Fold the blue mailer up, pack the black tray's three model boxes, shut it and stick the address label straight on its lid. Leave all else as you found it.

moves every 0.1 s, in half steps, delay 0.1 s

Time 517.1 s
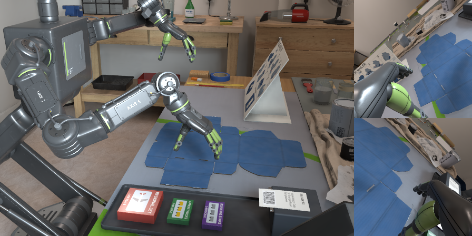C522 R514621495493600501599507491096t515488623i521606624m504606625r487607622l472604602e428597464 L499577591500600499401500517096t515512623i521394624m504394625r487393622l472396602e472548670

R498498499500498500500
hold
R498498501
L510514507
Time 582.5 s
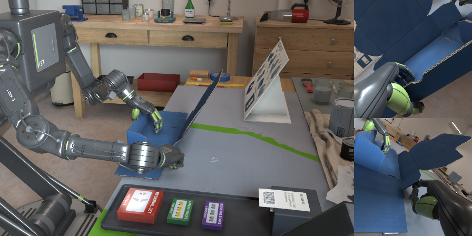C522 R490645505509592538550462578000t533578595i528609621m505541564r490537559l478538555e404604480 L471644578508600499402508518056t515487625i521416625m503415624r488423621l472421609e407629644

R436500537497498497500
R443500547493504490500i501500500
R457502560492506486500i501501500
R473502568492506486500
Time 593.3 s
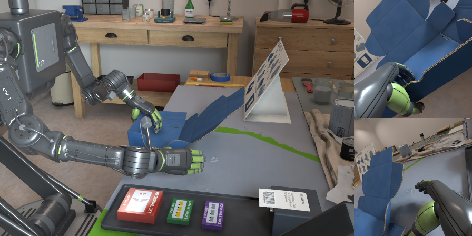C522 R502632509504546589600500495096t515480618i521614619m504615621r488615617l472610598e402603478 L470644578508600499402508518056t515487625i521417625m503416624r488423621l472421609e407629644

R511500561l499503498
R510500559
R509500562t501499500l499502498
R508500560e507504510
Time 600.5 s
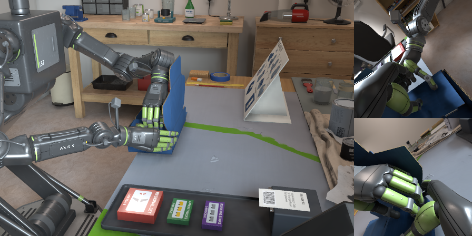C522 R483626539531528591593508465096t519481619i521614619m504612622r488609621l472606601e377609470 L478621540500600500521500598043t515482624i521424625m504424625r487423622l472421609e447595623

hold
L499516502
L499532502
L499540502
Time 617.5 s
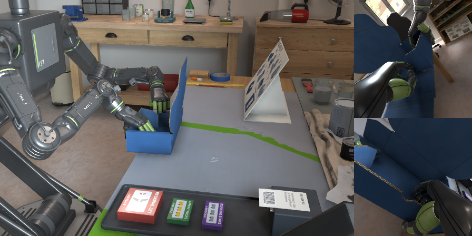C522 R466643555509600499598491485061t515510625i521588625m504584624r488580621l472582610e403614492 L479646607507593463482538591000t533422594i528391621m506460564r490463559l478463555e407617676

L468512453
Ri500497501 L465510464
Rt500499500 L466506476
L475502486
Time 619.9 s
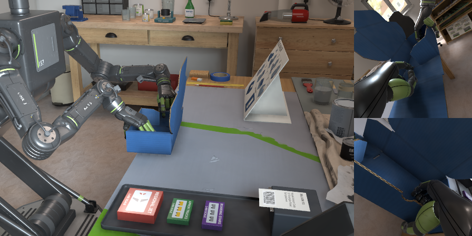C522 R466643555509600499598491485062t515509624i521588625m504585624r488580621l472582610e403614492 L487645619507593463482538591000t533422595i528390621m506460564r490463559l478463555e411614678

hold
hold
L499500498
hold
L500498500
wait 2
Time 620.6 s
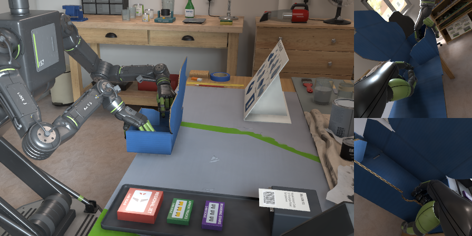C522 R466643555509600499598491485062t515509624i521588625m504585624r488580621l472582610e403614492 L486645619508593463482538591000t533422595i528390621m506460564r490463559l478463555e411614678

L536498519500494500500
L573496538500488500500
L591494535500488500500
L592496518502492499500
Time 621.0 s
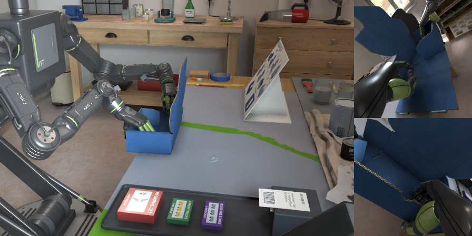C522 R466643555509600499598491485062t515509624i521588625m504585624r488580621l472582610e403614492 L494645623509592463478538590000t533422595i528390621m506460564r490463559l478463555e415613677

L590496494502498499500
L579496472502504499500
L540498449
L496500441502502501500
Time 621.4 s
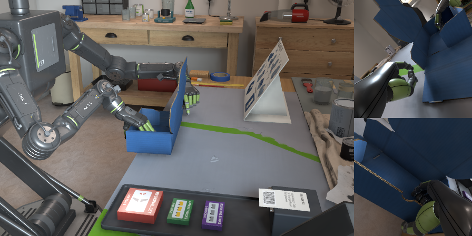C522 R466643555509600499598491485062t515509624i521588625m504584624r488580621l472582610e402614492 L513644623509592463477538589000t533422595i528390621m506460564r490463559l478463555e432606666

L465502470498506509500
L451500501496510516500
L444502514497510518500
L439504505497508511500
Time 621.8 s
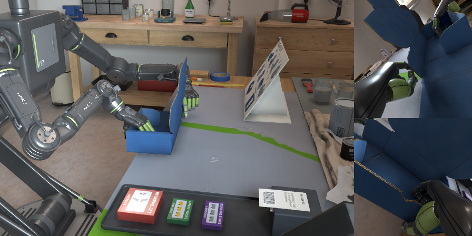C522 R466643555509600499598491485062t515509624i521588625m504584624r488580621l472582610e403614492 L507644617502592462478537590000t533422595i528390621m506460564r490463559l478463555e431608665

L436502487499502498500i501501501
L438502470503496489500
L445502453504494484500
L461502442502496485500
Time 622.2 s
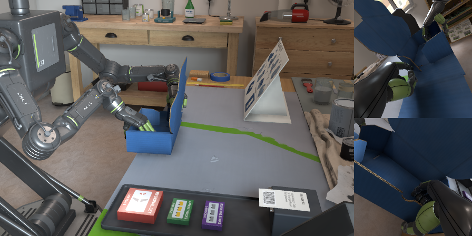C522 R466643555509600499598491485062t515509624i521588625m504584624r488580621l472582610e402614492 L494645615501593462479537591000t533422595i528390622m506460564r490463559l478463555e420613671

L480508435i502499500
L496512433i502499499
L512510440500500500500
L523510450i500498499
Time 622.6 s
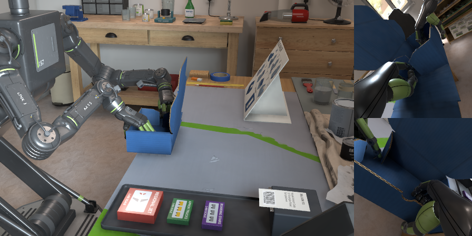C522 R466643555509600499598491485062t515509624i521588625m504585624r488580621l472582610e403614492 L489647602508593463480538591000t533422595i530391622m506460564r490463559l478463555e415618668

L527508461
L525504472
L516500483
hold
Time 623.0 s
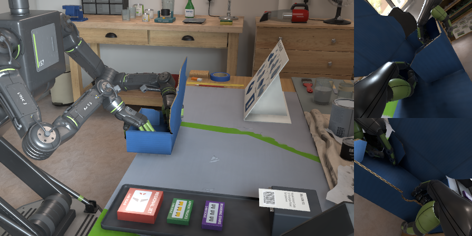C522 R466643555509600499598491485062t515509624i521588625m504585624r488580621l472582610e403614492 L494649593508593463480538591000t533422595i530390621m506460564r490463559l478463555e421618661

Li499499499
hold
L502500499
Li499500500
hold
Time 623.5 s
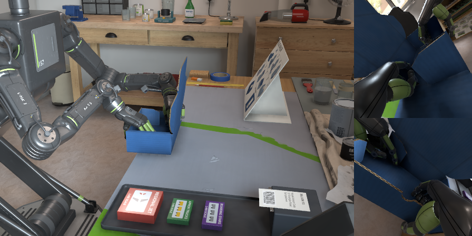C522 R466643555509600499598491485062t515509624i521588625m504585624r488580621l472582610e403614492 L495649593508593463480537591000t533422595i529389621m506460564r490463559l478463555e421618661

L499498502i498501501
L483498519
L470498540
L471498554
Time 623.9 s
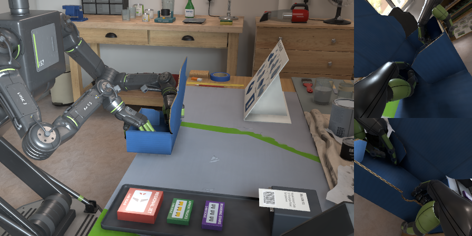C522 R466643555509600499598491485062t515509624i521588625m504584624r488580621l472582610e403614492 L493648594508593463480538591000t533422595i528390621m506460564r490463559l478463555e419618662

L481496559
L495494564i501500500
L501490564
L488490561
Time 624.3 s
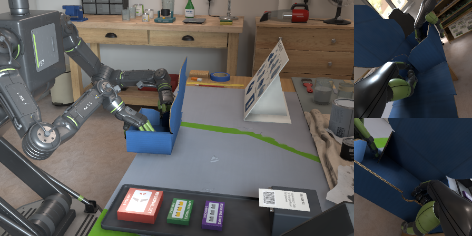C522 R466643555509600499598491485062t515509624i521588625m504585624r488580621l472582610e403614492 L489647609509593463480538590000t533422595i528390622m506460564r490463559l478463555e413617673

L474490557
L481492535
L494496510
hold
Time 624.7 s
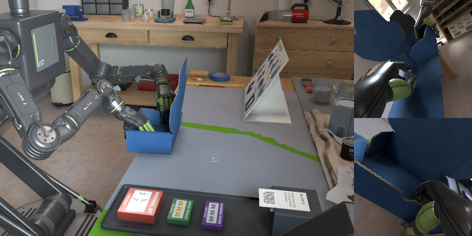C522 R466643555509600499598491485062t515509624i521588625m504585624r488580621l472582610e403614492 L485645619509593463480538590000t533422595i529391622m506460564r490463559l478463555e409615678

L501500498
L498500499500498500500
L479504506491488498500
L459508516482476495500
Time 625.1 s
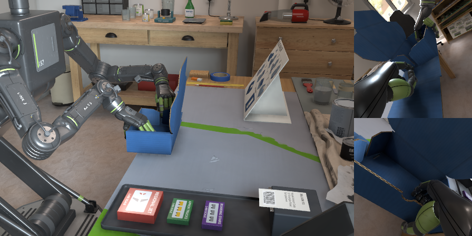C522 R466643555509600499598491485062t515509624i521588625m504585624r488580621l472582610e403614492 L485645619509593463480538590000t533422595i529391622m506460564r490463559l478463555e408615678

L445508520479470491500
L444508516479470491500
L440512515476474490500
L435518514476476488500
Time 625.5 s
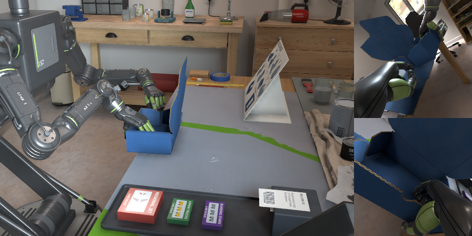C522 R466643555509600499598491485062t515509624i521588625m504585624r488580621l472582610e403614492 L475647623522586453465551578000t533422595i529391622m506460564r490463559l478463555e387620681

L430520511475478486500
L427526508473478485500
L447540502474480482500
L470556496477484484500
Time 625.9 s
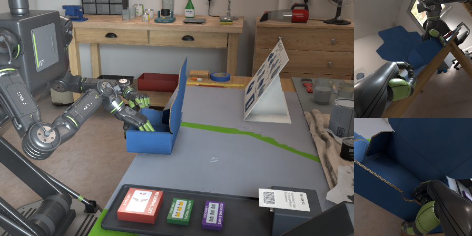C522 R466643555509600499598491485063t515509624i521588625m504585624r488580621l472582610e403614492 L460651626539573443459569560000t533422595i529391622m506460564r490463559l478463555e361624671

L503566487480488487500
L528562480484492488500e537526452
L545538475492496494500e548518480
L548512478e544510494
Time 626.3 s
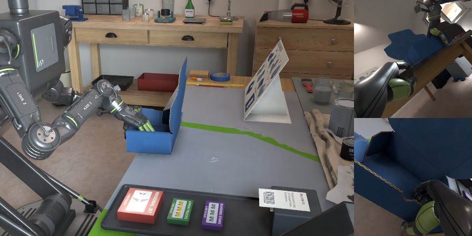C522 R466643555509600499598491485063t515509624i521588625m504585624r488580621l472582610e403614492 L459663623553558438463581544000t533422595i529391622m506460564r490463559l478463555e359630656

L539492483e529506500
L526482491
L513474494
L505468496500500500500
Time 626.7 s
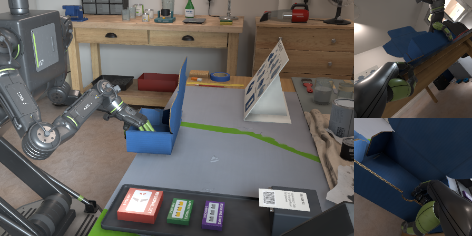C522 R466643555509600499598491485062t515509624i521588625m504585624r488580621l472582610e403614492 L467663620553557438463582544000t533422595i529391622m506460564r490463559l478463555e366631655

L503464497500504500500i500498499
L507458494500508500500
L514452490505514505500
L518446484510518507500
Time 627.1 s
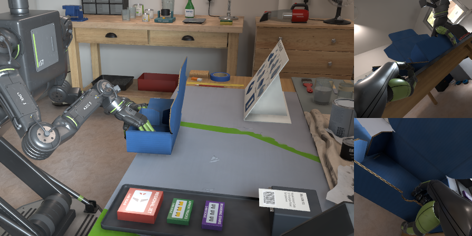C522 R466643555509600499598491485063t515509624i521589625m504586624r488580621l472582610e402614492 L468654619550558436464581546000t533422595i529393622m506460564r490463559l478463555e367630661

L521448478518522512500i500496498
L522452475523524514500i500495498e562470574
L524460475523524514500e573466569
L524466475524524512500
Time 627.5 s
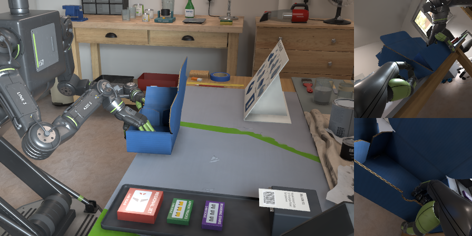C522 R466643555509600499598491485063t515509624i521589625m504585624r488580621l472582610e403614492 L472644615534571438467571562000t533422595i528393622m506460564r490463559l478463555e380624675

L526472476524526510500i501495498
L528476480524526510500
L530472488523528508500i501496499
L529466492522532504500
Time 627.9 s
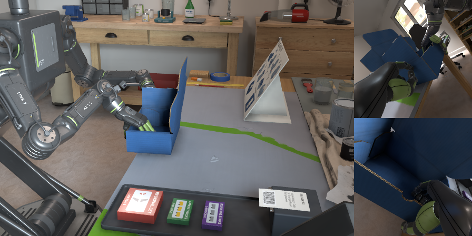C522 R466643555509600499598491485063t515509624i521589625m504585624r488580621l472582610e402614492 L476639611519581445474558577000t533422595i528391621m506460564r490463559l478463555e394619681

L531460491519532503500
L531456493518532503500i501491497
L529454494517532501500
L527456492517532501500
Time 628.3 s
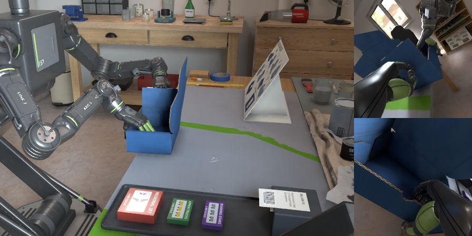C522 R466643555509600499598491485063t515509624i521588625m504585624r488580621l472582610e402614492 L482631611505589455492545589000t533422595i529393623m506460564r490463559l478463555e413611680

L516472491511520501500i501492496
Li500492496
Li500494497
L501498498500500500500i500496498
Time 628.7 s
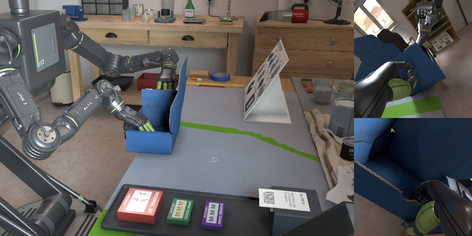C522 R466643555509600499598491485063t515509624i521588625m504585624r488580621l472582610e402614492 L485626610498593462506538593000t533422595i529388620m506460564r490463559l478463555e424606677

hold
L501500496i500498499
L499502496i500503502
Lt499506507i499504502m500501504
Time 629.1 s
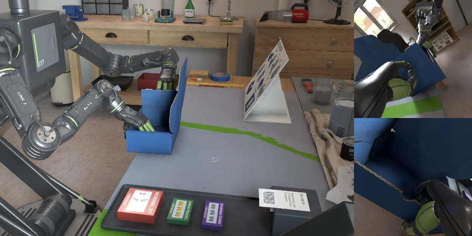C522 R466643555509600499598491485063t515509624i521588625m504585624r488580621l472582610e402614492 L485625610498593462506538592000t533422595i529386620m506460564r490463559l478463555e424606677

Lt497527523i497503502m500499525r500505510l501502503
Lt490564531i496504502m499474552r499491545l501502528
Lt488572521i496504502m498441553r497453561l498478550
Lt486559505i496504502m499444532r498434547l492439544
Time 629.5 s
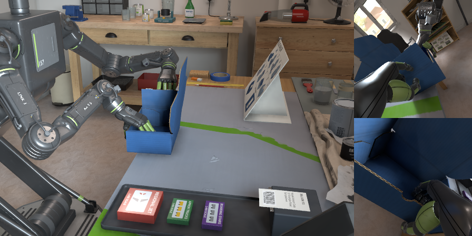C522 R466643555509600499598491485063t515509624i521588625m504585624r488580621l472582610e402614492 L485626610498593462506538592011t530451619i526391622m505458594r490468576l479467563e424606676

Li497503502r499442516l494437519
Lt495515496i497504501m500483499l497457495
Li497500500m500490499r500488498
Ll500493496
